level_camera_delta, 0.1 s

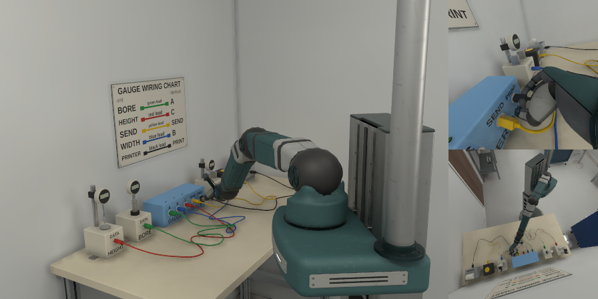R -104 579 1706, -73 54 43, 49 -3 87, 4, tips 15 34 106, 18 60 110, 6 46 62. Base. Camera 626, -1 22 98, 100 3 0

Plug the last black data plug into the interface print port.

R490498505500499500496t505523486i505476482m500500500 B500500500
